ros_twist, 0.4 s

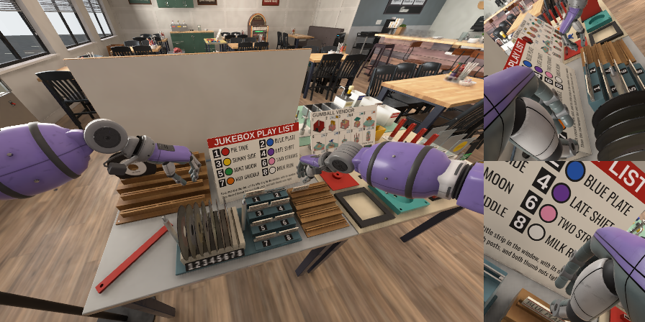R 600 -189 153, 0 1 -100, 93 37 1, 15, tips 15 32 124, 21 62 125, 4 62 126, -13 62 122. L 446 204 270, 1 -13 -99, -58 81 -11, 15, tips 15 -31 124, 21 -62 125, 4 -62 125, -13 -62 122. Base. Head 6 42. Camera 142 9 639, 73 8 -67, 11 -99 0

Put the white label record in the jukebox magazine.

right_twist: {linear: {x: 0.018, y: -0.020, z: -0.130}, angular: {x: -0.02, y: 0.01, z: -0.03}}
right_gripper: {position: 0.015}
right_thumb: {thumb_x: 0.000, thumb_y: 0.000, thumb_z: 0.000}
right_index: {index_x: 0.000, index_y: 0.000, index_z: 0.000}
right_middle: {middle_x: 0.000, middle_y: 0.000, middle_z: 0.000}
right_ring: {ring_x: 0.000, ring_y: 0.000, ring_z: 0.000}
left_twist: {linear: {x: 0.090, y: 0.252, z: 0.014}, angular: {x: -0.12, y: 0.11, z: 0.78}}
left_gripper: {position: 0.016}
left_thumb: {thumb_x: 0.000, thumb_y: 0.000, thumb_z: 0.000}
left_index: {index_x: 0.000, index_y: 0.000, index_z: 0.000}
left_middle: {middle_x: 0.000, middle_y: 0.000, middle_z: 0.000}
left_ring: {ring_x: 0.000, ring_y: 0.000, ring_z: 0.000}
cmd_vel: {linear: {x: 0.000, y: 0.000}, angular: {z: 0.000}}
head: {pan: 0.00, tilt: 0.00}
